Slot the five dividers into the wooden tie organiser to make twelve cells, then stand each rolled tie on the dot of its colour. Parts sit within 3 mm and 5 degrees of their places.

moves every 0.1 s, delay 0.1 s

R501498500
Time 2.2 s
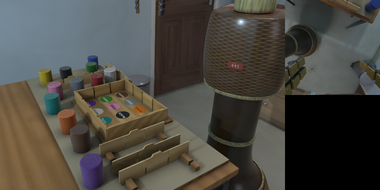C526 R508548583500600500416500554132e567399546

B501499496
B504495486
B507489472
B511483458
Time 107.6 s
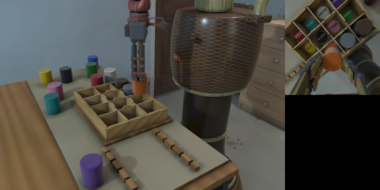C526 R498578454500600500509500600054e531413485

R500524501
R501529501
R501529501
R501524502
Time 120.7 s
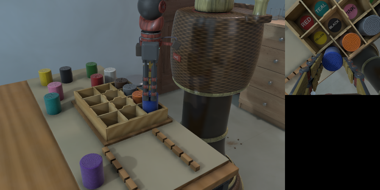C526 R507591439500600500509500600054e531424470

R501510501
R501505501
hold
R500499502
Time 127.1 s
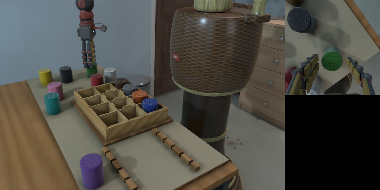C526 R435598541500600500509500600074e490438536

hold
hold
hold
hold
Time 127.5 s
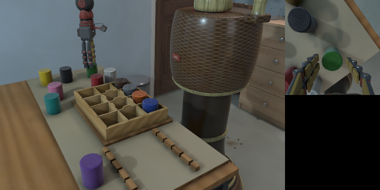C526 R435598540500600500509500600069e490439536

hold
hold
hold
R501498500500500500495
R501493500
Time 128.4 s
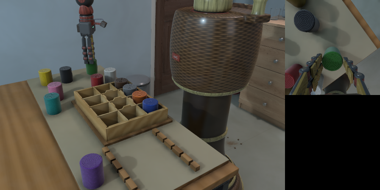C526 R435590539499600500509500600054e492434535

R516464464
R519473455
R520480451
R521488449
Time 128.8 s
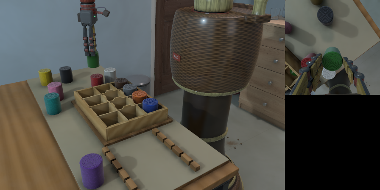C526 R442577524499600501509500600054e501422526

R521491448
R522494448
R522495447
R522497447
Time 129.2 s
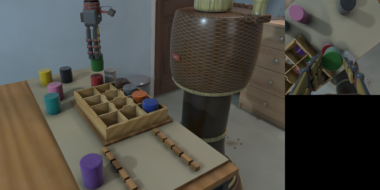C526 R451574502499600501509499600054e507417515

R521498448
R520500453
R517502460499500500500
R512505473
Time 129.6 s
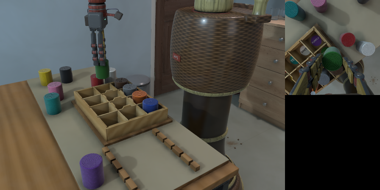C526 R460574481500600501509499600054e512416503

R507506486
R503504495
hold
hold
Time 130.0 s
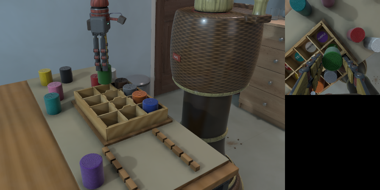C526 R462576475500600500509500600054e512417498

hold
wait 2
R500499502
R500499503
hold
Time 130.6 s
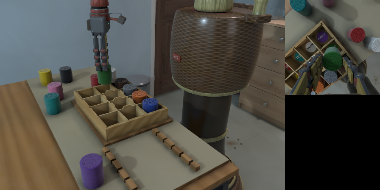C526 R462577475500600500509500600054e512417498

hold
hold
R500502501
R500508501
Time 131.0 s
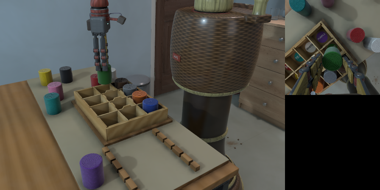C526 R462577476500600500509500600054e512417498

R500517501
R500524501
R501529501
R501529501
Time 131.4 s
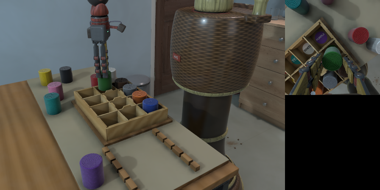C526 R462585476500600500509500600054e508422497

R501524501
R501518502
R501510501
R501505501
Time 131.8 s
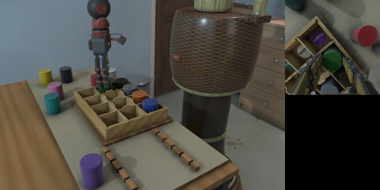C526 R462595476500600500509500600054e503430494

hold
hold
R500500501500500500520
hold
hold
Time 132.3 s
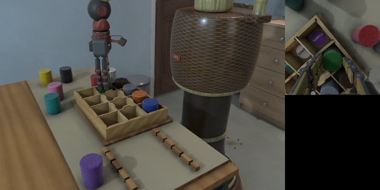C526 R462596476500600500509500600054e503432494

hold
hold
hold
R501497501
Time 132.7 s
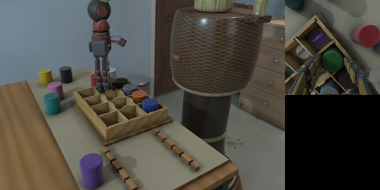C526 R462597476500600500509500600065e502432494

hold
hold
hold
R498494501
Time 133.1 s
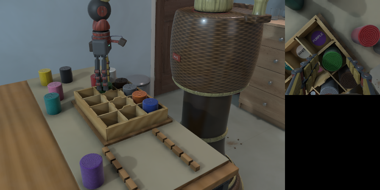C526 R462597476500600500509500600074e503432494

R493490502
R481486503
R470486504
R458488504
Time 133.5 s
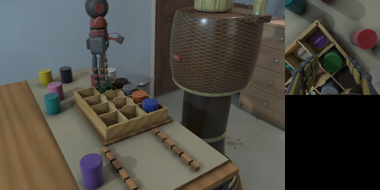C526 R458593476499600500509500600075e502430495

R451490504
R448493504
R447493504
R448495505
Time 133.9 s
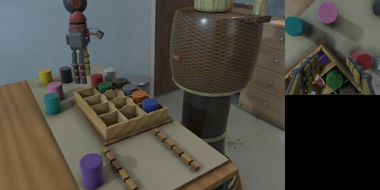C526 R439590477500600500509500600074e495434498

R449496505
R455499504
R462501503
R475504502
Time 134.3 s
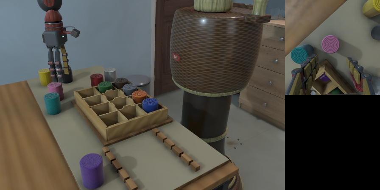C526 R417589478500600500509500600075e486443500

R486505502
R496503501
hold
hold
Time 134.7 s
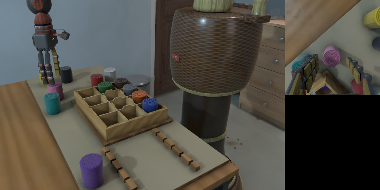C526 R409591478500600500509500600075e483449500

hold
hold
hold
hold
R501498500
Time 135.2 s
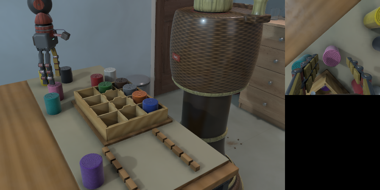C526 R409591478500600500509500600075e483448500

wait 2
R501504500
R501510500
R501514500
R500512500
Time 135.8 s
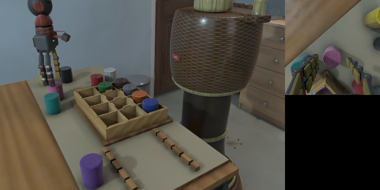C526 R409594478500600500509500600074e482450500

R501507500
hold
hold
hold
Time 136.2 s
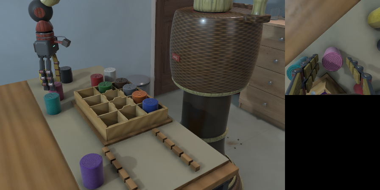C526 R409598478500600500509500600075e481453499

hold
hold
R501498500500500500477
hold
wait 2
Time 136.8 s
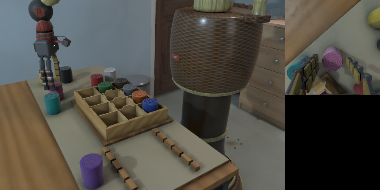C526 R409597478500600500509500600075e481453499

hold
hold
hold
hold
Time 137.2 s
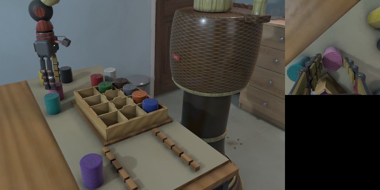C526 R409597478500600500509500600055e481453499

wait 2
R501496501500500500495
R501491501
R503480500
R507469498
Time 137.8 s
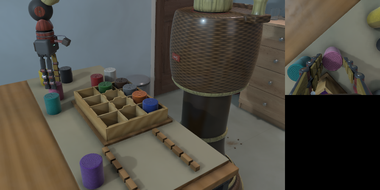C526 R409596478500600500509500600055e481452499

R516462495
R528461492
R539467489
R546475487
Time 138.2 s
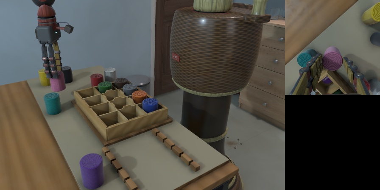C526 R415583476499600500509500600055e488439499

R550483485
R551488485
R552492485
R552495485
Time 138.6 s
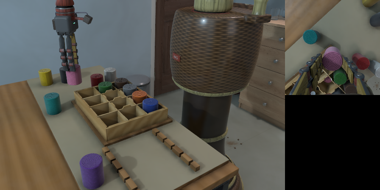C526 R435575470499600500509500600055e500426496

R552496485
R552497485
R548499486
R543502488
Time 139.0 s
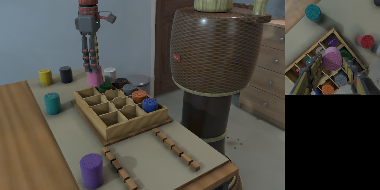C526 R457573464499600500509500600054e512418493

R532504492
R520506496
R509504498
hold
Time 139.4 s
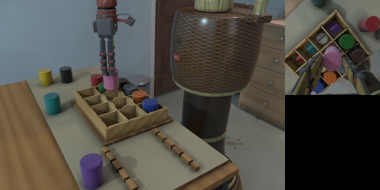C526 R471575460499600500509500600054e517416490

R501499501
hold
hold
hold
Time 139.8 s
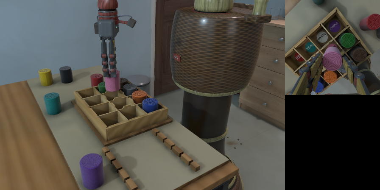C526 R472576460500600500509500600054e517417489

hold
R500498502
hold
R500498502
hold
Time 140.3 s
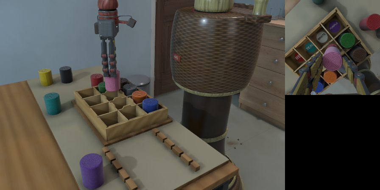C526 R472576460500600500509500600054e517417489

hold
R501502501
R501508501
R501517501
R501524501
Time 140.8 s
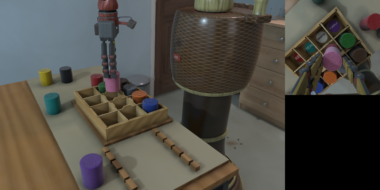C526 R472578460500600500509500600054e516418489

R501529501
R500529501
R501524502
R501517502
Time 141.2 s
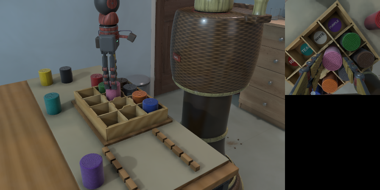C526 R472590460500600500509500600054e511426485

R501510501
R500505501
R500501501
hold
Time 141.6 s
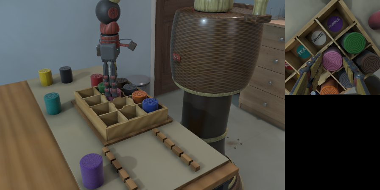C526 R472596460500600500509500600054e509431484

hold
R501499501500500500520
hold
hold
hold
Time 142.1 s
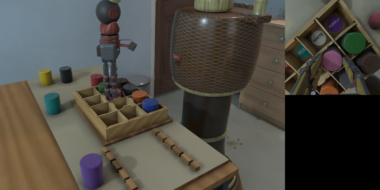C526 R472596460500600500509500600056e509431484

hold
hold
hold
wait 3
R499492502
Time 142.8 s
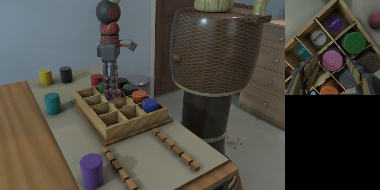C526 R472596460500600500509500600075e509431484

R497486504
R489478512
R481475522
R471479533
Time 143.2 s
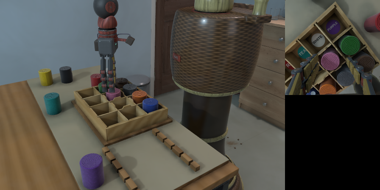C526 R469590463499600500509500600075e509428486

R464487540
R460494542
R460498542
R461500542
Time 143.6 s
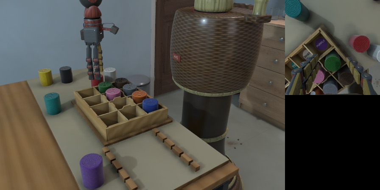C526 R453586479500600499509501600075e504425497

R461499542
R461500543
R461500543
R460500542
